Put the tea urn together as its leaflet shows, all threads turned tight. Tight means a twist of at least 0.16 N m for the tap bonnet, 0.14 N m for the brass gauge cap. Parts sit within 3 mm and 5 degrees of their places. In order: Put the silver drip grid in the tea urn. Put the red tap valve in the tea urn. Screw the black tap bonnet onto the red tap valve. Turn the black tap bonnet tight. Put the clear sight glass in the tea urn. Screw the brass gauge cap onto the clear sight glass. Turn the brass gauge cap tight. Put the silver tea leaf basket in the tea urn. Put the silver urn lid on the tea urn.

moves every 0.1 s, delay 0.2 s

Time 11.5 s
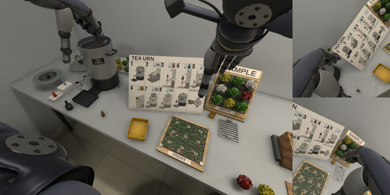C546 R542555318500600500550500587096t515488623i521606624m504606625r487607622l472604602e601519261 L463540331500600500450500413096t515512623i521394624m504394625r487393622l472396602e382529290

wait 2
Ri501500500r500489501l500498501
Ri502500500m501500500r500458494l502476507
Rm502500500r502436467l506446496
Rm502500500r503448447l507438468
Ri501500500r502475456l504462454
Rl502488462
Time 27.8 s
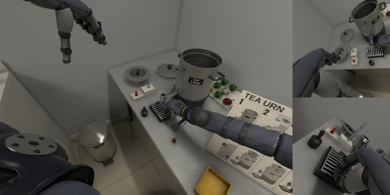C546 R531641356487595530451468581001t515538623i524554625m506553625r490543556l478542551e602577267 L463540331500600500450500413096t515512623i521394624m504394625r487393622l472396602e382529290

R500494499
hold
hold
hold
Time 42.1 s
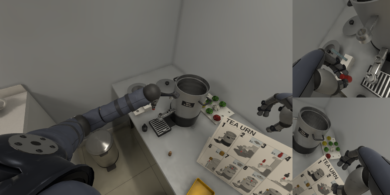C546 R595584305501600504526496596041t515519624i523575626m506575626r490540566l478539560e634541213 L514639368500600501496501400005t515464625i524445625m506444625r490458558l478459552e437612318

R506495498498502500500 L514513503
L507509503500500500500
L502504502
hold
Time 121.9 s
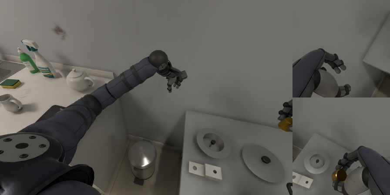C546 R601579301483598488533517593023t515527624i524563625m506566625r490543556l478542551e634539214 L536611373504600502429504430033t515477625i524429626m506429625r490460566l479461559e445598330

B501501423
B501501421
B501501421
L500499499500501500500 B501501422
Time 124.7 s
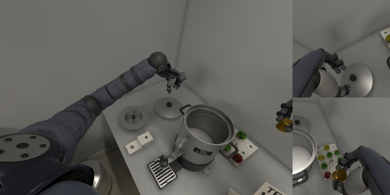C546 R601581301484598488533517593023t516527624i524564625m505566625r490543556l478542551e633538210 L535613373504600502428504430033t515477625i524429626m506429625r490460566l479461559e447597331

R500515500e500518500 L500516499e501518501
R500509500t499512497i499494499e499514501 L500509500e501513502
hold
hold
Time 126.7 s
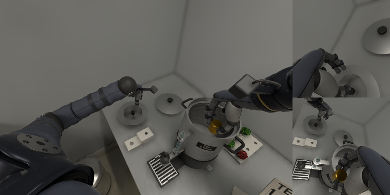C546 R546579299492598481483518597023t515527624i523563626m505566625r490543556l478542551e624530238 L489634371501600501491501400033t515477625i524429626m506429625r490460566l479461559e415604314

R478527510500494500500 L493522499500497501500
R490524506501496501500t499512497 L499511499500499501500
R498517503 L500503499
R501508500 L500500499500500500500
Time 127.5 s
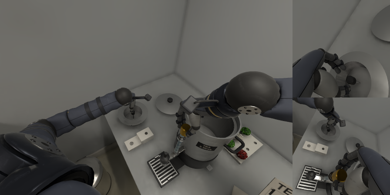C546 R532592304493598480472517595023t515527624i523563626m505566625r490543556l478542551e615535255 L482646370500600500501500400033t515477625i524429626m506429625r490460566l479461559e410606308

R499499500504500500500
R498499499504500500500
R499500499504500500500
hold
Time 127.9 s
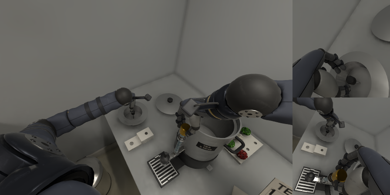C546 R532592304493598484472513595023t515527624i523563626m505566625r490543556l478542551e615535255 L482646370500600500501500400033t515477625i524429626m506429625r490460566l479461559e410606308

R500500500501500500500
hold
hold
R500502499
R500506499
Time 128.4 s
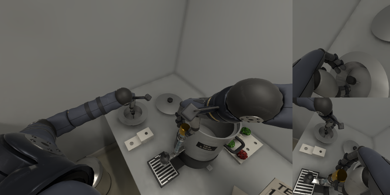C546 R531592304493599487472510596023t515527624i523563625m505566625r490543556l478542551e616535254 L482645370500600500501500400033t515477625i524429626m506429625r490460566l479461559e410606308

R500509500
R500510500
R500510500
R500509500
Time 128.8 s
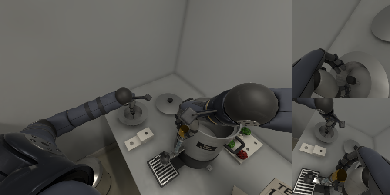C546 R531595304493599487472511595023t515527624i523563626m505566625r490543556l478542551e616537255 L482645370500600500501500400033t515477625i524429626m506429625r490460566l479461559e410606308

R500507500
R500504500
R500502500
hold
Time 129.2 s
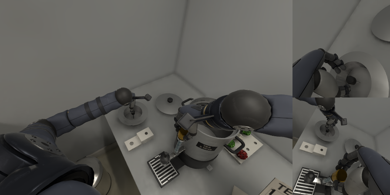C546 R531599304493599487472510595023t515527624i523563626m505566625r490543556l478542551e616539255 L482646370500600500501500400033t515477625i524429626m506429625r490460566l479461559e410606308

hold
R500500500500511500500
R501500500500523500500
R501501499500535500500
R502501499500544499500e476487522
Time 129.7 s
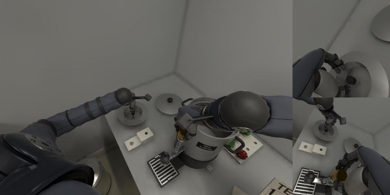C546 R531599304492599488479510597023t514527624i523563625m505566625r490543556l478542551e615539256 L482645370500600500501500400033t515477625i524429626m506429625r490460566l479461559e410606308

R502501498500548499500
R502501498500549500500
R502501498500549500500i499494498m501491496
R501500497499549500500e463493523
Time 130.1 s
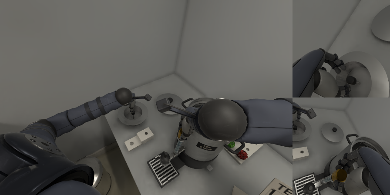C546 R532599304487599495540510591023t514527624i524563626m505566625r490543556l478542551e606535265 L482646370500600500501500400033t515477625i524429626m506429625r490460566l479461559e410606308

R500501497499550500500e461481517
R500501497499550499500
R499500497499549500500e477511515
R499500497500549500500
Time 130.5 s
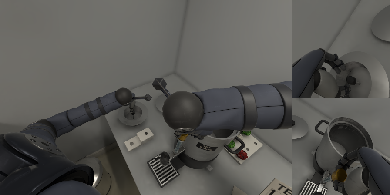C546 R532600304486599506592510539023t514527624i524563625m507566624r490543556l478542551e590530274 L482646370500600500501500400033t515477625i524429626m506429625r490460566l479461559e410606308

R499501497500549500500t501511498i499493498
R498500498500549500500
R497500498500549501500
R497501499500549501500
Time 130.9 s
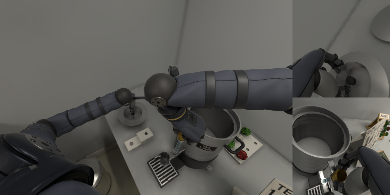C546 R532600304495599513593510465023t515527624i524563625m507566624r490543556l478542551e581535279 L482646370500600500501500400033t515477625i524429626m506429625r490460566l479461559e410606307

R498500500500549501500
R497500500500547501500
R497500500500539501500
R498500500500528501500
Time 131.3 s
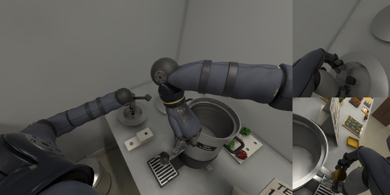C546 R532600304505599514544510411023t515527624i524563625m507566624r490543556l478542551e581539280 L482646370500600500501500400033t515477625i524429626m506429625r490460566l479461559e410606308

R498500500500514501500
R498500501500504501500
hold
hold
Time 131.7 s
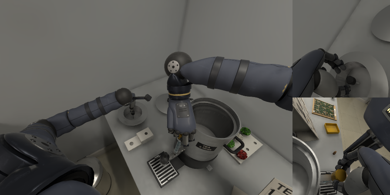C546 R532600304510599510502510400023t516527624i524563625m507566624r490543556l478542551e585540279 L482646370500600500501500400033t515477625i524429626m506429625r490460566l479461559e410606308

R499500500500500500500
hold
hold
hold
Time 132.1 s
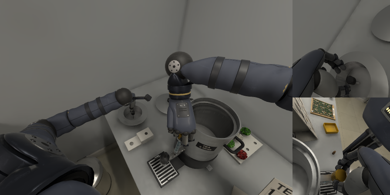C546 R532600304510599509501509400023t516527624i524563625m507566624r490543556l478542551e585540279 L482646370500600500501500400033t515477625i524429626m506429625r490460566l479461559e410606308

R499500500501498500500t500508498i499496499m499495498
R498500501501495500500t500501500i500499500m500499500 L500500500
R498500501500487501500t500499500i500501500m500501500
R499500500500477501500t500497500i500502500m501503500
R500501500499466501500t499497500i500503500m500503500
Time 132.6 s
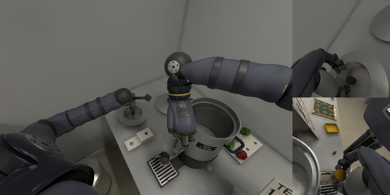C546 R532600304511599510504510401024t516526624i525563626m507566625r490543556l478542551e585540280 L482646370500600500501500400033t515477625i524429626m506429625r490460566l479461559e410606308

R501500501498457501500
R501500501497453501500m500499500
R501500500497452500500m500499500
R501500500497453499500
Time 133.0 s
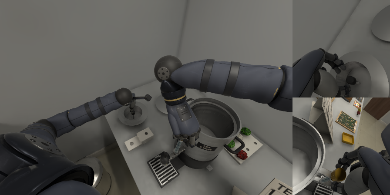C546 R532600304503599512550509414030t516523625i525567626m507569625r490543556l478542551e581540281 L482646370500600500501500400033t515477625i524429626m506429625r490460566l479461559e410606308

R500499501496453498500
R500499501496453498500i499502500r500498504l500500503
R500500500497453497500m500501500r500499504l500499503
R500500500498453497500t500501500
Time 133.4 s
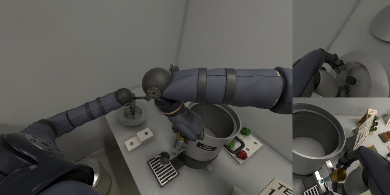C546 R532600304497600506595504469030t516523625i525568626m507568625r490543556l478542551e580537281 L482646370500600500501500400033t515477625i524429626m506429625r490460566l479461559e410606308

R500500500498453497500r500500502l500500502
R500500500499453498500r500500503l500500502e517474484
R500500500500453500500t499500500r500500502
R500499499500453500500r500500502l501498503
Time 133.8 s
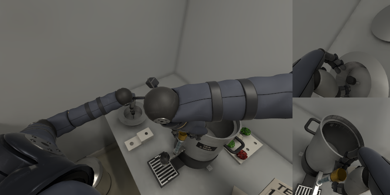C546 R532600304500600500591500541031t516523625i524569626m507569625r490542560l478541554e585533278 L482646370500600500501500400033t515477625i524429626m506429625r490460566l479461559e410606308

R501500499500453500500m499500501r500500502l501498503
R501500499500454500500l501499503
R500500499500455501500r500500502
R500500500500463501500
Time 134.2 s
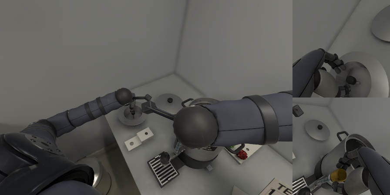C546 R532600304501600500541500591031t515523625i524569626m507570625r490542562l479539557e598527268 L482646370500600500501500400033t515477625i524429626m506429625r490460566l479461559e410606308

R501500500500474501500r500499501l500500501
R500500500500486501500r500499501
R500500501
Rr500499501
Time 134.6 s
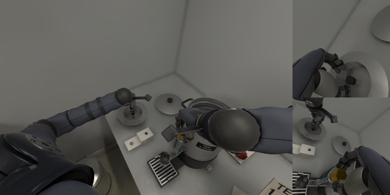C546 R532600304501600500486500599031t515523625i524569626m506569626r490542564l479539559e611530258 L482646370500600500501500400033t515477625i524429626m506429625r490460566l479461559e410606308

hold
Rt500505500i500494500m500495500
R500500500500502500500t500506500i500493500m500494500
R500500500500503500500t500506500i500493500m500494500
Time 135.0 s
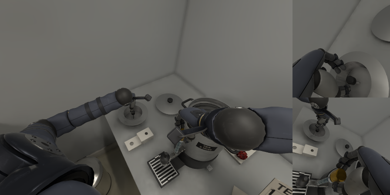C546 R532600304500600500482500598031t515524625i524569626m506569626r490540566l479539560e612531257 L482646370500600500501500400033t515477625i524429626m506429625r490460566l479461559e410606308

R500500500500504500500t500502499i500498499m500499499
R500500500499505500500t501508498i499496498m500497498r500500499l500500499
R500500499500512500500t502514496i499494498m500494497r500500497l501500497
R500500499500521500500t502517496i499492498m500492497
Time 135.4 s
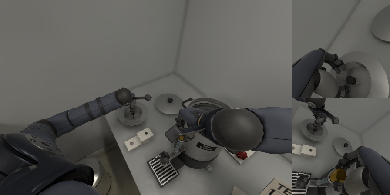C546 R532600304500600500487500599025t514525625i524565626m506566626r490540566l479539560e611531257 L482646370500600500501500400033t515477625i524429626m506429625r490460566l479461559e410606308

R500500500500533499500r500500497
R499500500500543499500t502515496r500500497l501500497
R499500501500546500500i498491497
R500500501500547500500r500500497
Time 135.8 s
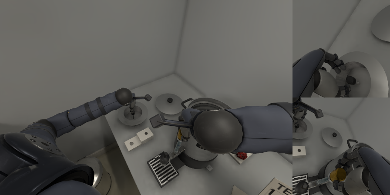C546 R532600304500600500527500596023t515527624i525565626m506565625r490540562l479539557e604529264 L482646370500600500501500400033t515477625i524429626m506429625r490460566l479461559e410606308

R500500500500547499500t504515496i498492498r500500497l500500498e463499521
R499500500499547499500
R499500500499547500500
R500500500500547500500r499501498l500501498
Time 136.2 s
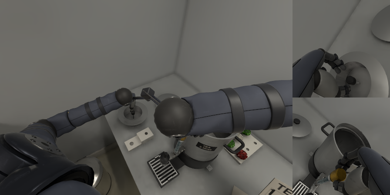C546 R532600304500600500584500555023t514527624i524564625m506565625r491540559l479539554e588529275 L482646370500600500501500400033t515477625i524429626m506429625r490460566l479461559e410606308

R500500500500547500500
R500500500500547500500
R500500500500547500500
R500500500500547500500r500502499l500501499
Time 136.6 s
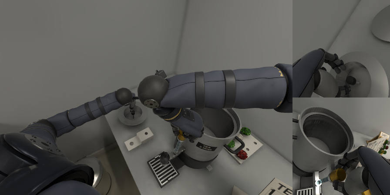C546 R532600304500600500599500485023t515527624i524565626m506565625r490541557l479540552e578533280 L482646370500600500501500400033t515477625i524429626m506429625r490460566l479461559e410606308

R500500500500547500500
R500500500500547500500
R500500500500546500500
R500500500501545500500
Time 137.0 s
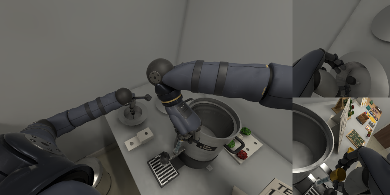C546 R532600304501600500571499429023t515527624i524565626m506565625r490542556l478541551e577538282 L482646370500600500501500400033t515477625i524429626m506429625r490460566l479461559e410606308

R500500500501537500500e519512495
R500500500500526501500e517517496
R500500500500514501500
hold
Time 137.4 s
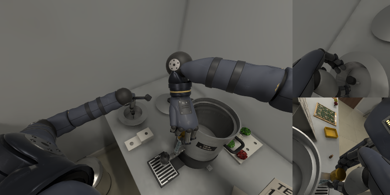C546 R532600304501600500508500400023t516527624i524565626m506565625r490543556l478541551e584543280 L482646370500600500501500400033t515477625i524429626m506429625r490460566l479461559e410606308

hold
R500500500500498500500t501511497i499493498m500495498
R500500500500495500500t500504499i500498499m500498499
R500500500500488500500t500499500i500501500m500501500
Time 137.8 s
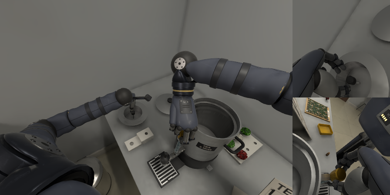C546 R532600304500600500500500400023t516527624i524565626m506565625r490543556l478541551e587545280 L482646370500600500501500400033t515477625i524429626m506429625r490460566l479461559e410606308

R500499500500478500500t500498500i500502500m500502500
R500500500500467500500t500497500i500503500m500504500
R500500500500458500500t500497500i500503500e483491505
R500500500500453500500m500503500e483482503
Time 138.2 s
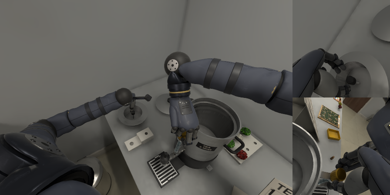C546 R532600304500600500526500404027t516525624i525567626m506567625r490543556l478541551e584545281 L482646370500600500501500400033t515477625i524429626m506429625r490460566l479461559e410606308

R500499499500453500500t499500500i499503500m500501500r500498503l501498502
R500499499500453500500i499501500r500498506l500498505e494486499
R500500500500453500500r500498506
R500500500500453500500r500500503
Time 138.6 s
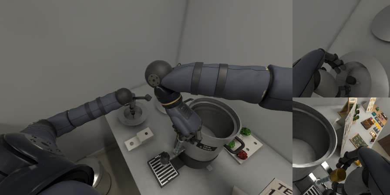C546 R532600304500600499583500444032t516523624i524570626m506570625r490541557l479540552e578539282 L482646370500600500501500400033t515477625i524429626m506429625r490460566l479461559e410606308

R500500500500453500500r500500502l500501503
R500500499500454500500r500500502
R500500499500454500500r500499503l501501503
R501499500500453501500r500500502e520474482
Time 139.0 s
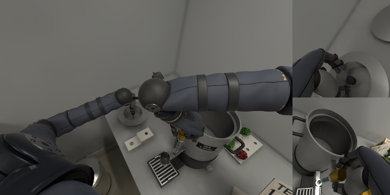C546 R532600304500600499599500514031t515524624i524570626m506570625r490540562l478540557e579534280 L482646370500600500501500400033t515477625i524429626m506429625r490460566l479461559e410606308

R501500500500453501500r500500502l501500501
R500499499500453500500l500499501e534496480
R500500499500454500500r500500501
R501500500500454501500
